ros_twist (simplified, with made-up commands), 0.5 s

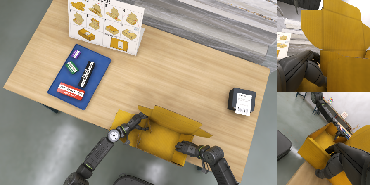R 463 -98 839, 0 0 -100, -2 100 0, 56, tips 13 15 104, 17 83 105, 4 84 106, -10 81 102, -23 68 91. L 539 132 823, 33 -78 -52, -86 -2 -51, 58, tips 20 -9 104, 18 -79 105, 3 -81 105, -11 -81 102, -23 -82 89. Base. Camera 311 114 2165, 26 9 -96, 36 -93 1

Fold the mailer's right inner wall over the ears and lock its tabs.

right_twist: {linear: {x: 0.000, y: -0.008, z: -0.013}, angular: {x: 0.01, y: 0.00, z: 0.10}}
right_gripper: {position: 0.053}
right_thumb: {thumb_x: -0.002, thumb_y: 0.004, thumb_z: 0.000}
right_index: {index_x: 0.000, index_y: 0.000, index_z: 0.000}
right_middle: {middle_x: 0.000, middle_y: 0.000, middle_z: 0.000}
right_ring: {ring_x: 0.000, ring_y: 0.000, ring_z: 0.000}
right_little: {little_x: 0.000, little_y: 0.000, little_z: 0.000}
left_twist: {linear: {x: 0.000, y: 0.000, z: 0.000}, angular: {x: 0.00, y: 0.00, z: 0.00}}
left_gripper: {position: 0.069}
left_thumb: {thumb_x: 0.000, thumb_y: 0.000, thumb_z: 0.000}
left_index: {index_x: 0.000, index_y: 0.000, index_z: 0.000}
left_middle: {middle_x: 0.000, middle_y: 0.000, middle_z: 0.000}
left_ring: {ring_x: 0.000, ring_y: 0.000, ring_z: 0.000}
left_little: {little_x: 0.000, little_y: 0.000, little_z: 0.000}
cmd_vel: {linear: {x: 0.000, y: 0.000}, angular: {z: 0.000}}
